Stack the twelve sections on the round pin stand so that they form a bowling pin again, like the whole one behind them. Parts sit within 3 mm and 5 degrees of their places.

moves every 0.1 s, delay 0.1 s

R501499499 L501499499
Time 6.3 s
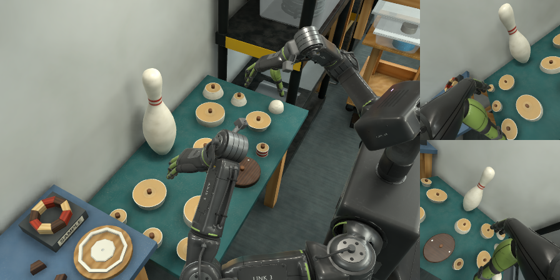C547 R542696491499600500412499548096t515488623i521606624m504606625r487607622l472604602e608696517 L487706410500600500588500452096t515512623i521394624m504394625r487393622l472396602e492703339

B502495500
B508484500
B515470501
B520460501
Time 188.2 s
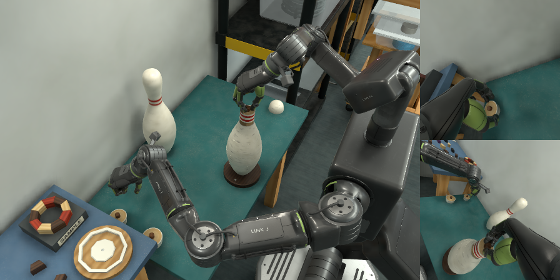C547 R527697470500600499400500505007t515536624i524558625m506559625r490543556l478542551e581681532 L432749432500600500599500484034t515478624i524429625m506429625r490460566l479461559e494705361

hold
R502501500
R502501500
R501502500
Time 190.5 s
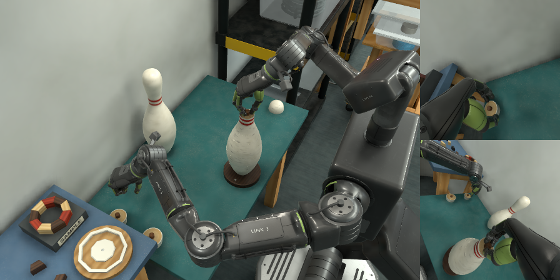C547 R527701469500600499400500505007t515536624i524558625m506559625r490543556l478542551e581683532 L432749432500600500599500484034t515478624i524429625m506429625r490460566l479461559e494706361

Rt501500500i500501500m500499500
Rt501498500i500502500m500502500
Rt501496500i500504500m500504500
Rt500488500i500511500m500511500r500499502l500499501
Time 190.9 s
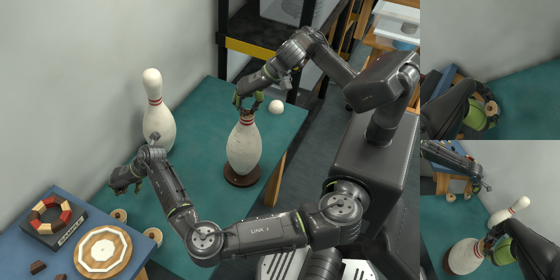C547 R527701469500600499400500505010t515535624i524559625m506560625r490543556l478542551e581683532 L432749432500600500599500484034t515478624i524429625m506429625r490460566l479461559e494705361

Rt500486500i500513500m500514500r500500504l501497503
Rt499491500i500509500m501508500r500499504l501498505
Ri500503500m501502500r500497504
Rr500498504l500500502
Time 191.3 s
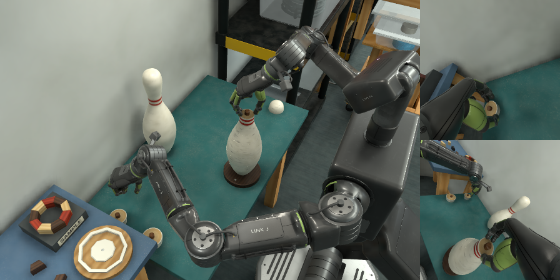C547 R527701469500600499400500505035t515522624i524572625m506573625r490542559l479539554e581683532 L432749432500600500599500484034t515478624i524429625m506429625r490460566l479461559e494705361

Rr500499505l500501503
R502498500l500500503
R502497500r500500502 L502499500
R502493502r500500501 L502500499
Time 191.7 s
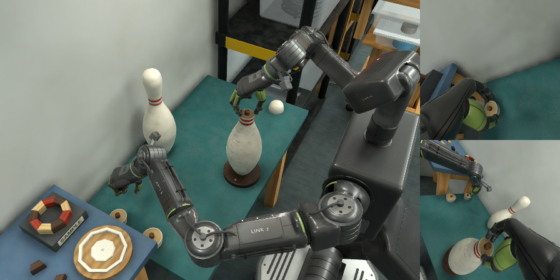C547 R527700469500600499400500505034t515522624i524571625m507571625r490540565l479540558e581683532 L432749432500600500599500484034t515478624i524429625m506429625r490460566l479461559e494705361

R502489504l500500501 L501501499
R504486508 L500502499500499500500
R506486515 L500502499
R508488524500501500500 L500502499500498500500
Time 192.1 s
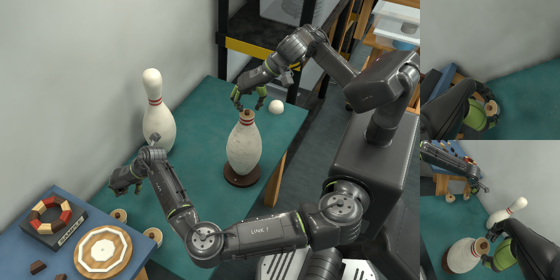C547 R528697471500600500400500505034t515522624i524571625m507571625r490540566l478539559e582681533 L432750432500600500599500485034t515478624i524429625m506429625r490460566l479461559e494706361

R510492532500502500500 L499504499
R513496537500504500500 L499505499500498500500
R515499542500507500500 L499506498500498500500
R517502543500509500500 L498505497500498500500
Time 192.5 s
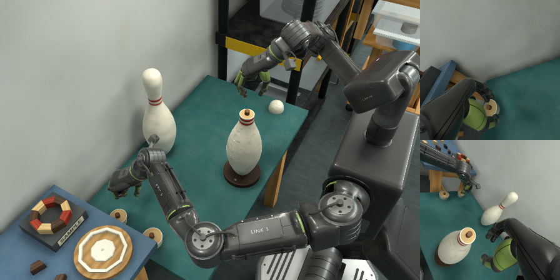C547 R532693484500600499400500508034t515522624i524571625m507571625r490540566l478539559e593682539 L431752431500600500599500488034t515478624i524429625m506429625r490460566l479461559e494707361

R519507542501510500500 L498505496500498501500
R520513540501510500500 L498506497500498501500
R520521536500510500500 L498506496500497500500
R520525535500510499500 L498505496
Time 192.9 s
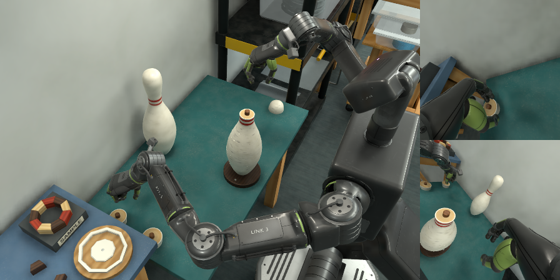C547 R540697503499600500403499523034t515522624i524571625m507571625r490540566l478539559e610688545 L430755430500600500600500491034t515478624i524429625m506429625r490460566l479461559e495708361

R520526536500510499500 L497505496500498500500
R520526535501509500500 L497504495500497500500
R519527535501510500500 L497504495
R518527535500510500500 L497504494500498500500
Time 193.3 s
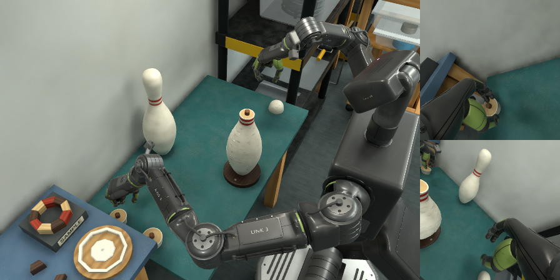C547 R549709519500600500407500537034t515522624i524571625m507571625r490540566l478539559e629694546 L428758428500600500600500495034t515478624i524429625m506429625r490460566l479461559e495709362

R518526533500510500500 L497504494500497500500
R518526533501510500500 L496503495
R517527533501510500500 L496503495500498501500
R517526532500510500500 L496503495
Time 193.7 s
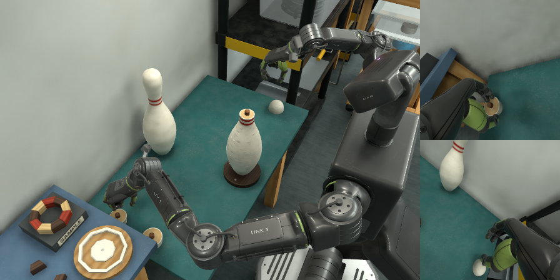C547 R557721534500600500414500551034t515522624i524571625m507571625r490540566l478539559e647696543 L426760426500600500600500498034t515478624i524429625m506429625r490460566l479461559e495710362

R517525531500509500500 L496503494
R516525529501509500500 L495502495
R515526525501509501500 L495501495
R512528520500508501500 L496501496
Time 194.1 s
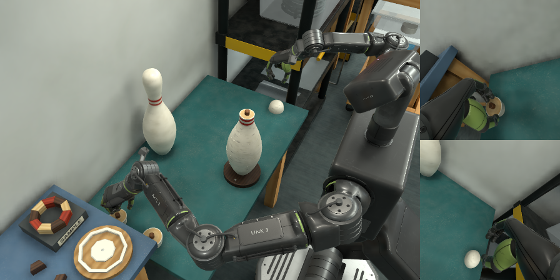C547 R565733548500600500422500563034t515522624i524571625m507571625r490540566l478539559e659695539 L424762424500600499600500499034t515478624i524429625m506429625r490460566l479461559e495711362

R509529514500508500500 L497501495
R506528508501506500500 L497501496
R503526503501503500500 L496501496
R501523500 L497500497
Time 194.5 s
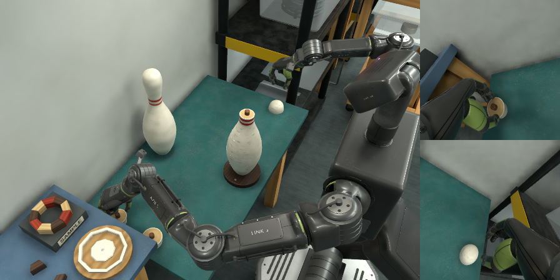C547 R569746555500600500430500571034t515522624i524571625m507571625r490540566l478539559e662694537 L422763423500600499600500499034t515478624i524429625m506429625r490460566l479461559e495711362

R500518499 L498500497
R500513499 L498500497
R501509499 L499500497
R501506500
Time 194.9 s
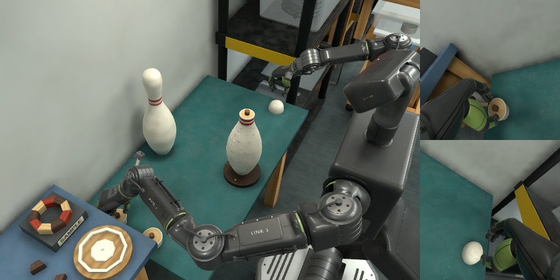C547 R569755555500600500430500572034t515522624i524571625m507571625r490540566l478539559e661695538 L421763422500600499600500499034t515478624i524429625m506429625r490460566l479461559e495711362

R501503500
hold
R500499499
hold
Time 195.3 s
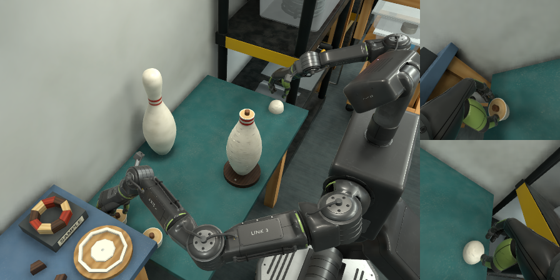C547 R569757555500600500430500572034t515522624i524571625m507571625r490540566l478539559e661695538 L421763421500600499600500499034t515478624i524429625m506429625r490460566l479461559e495712362

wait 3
R500499498 L500500498
hold
R500498498
hold
hold
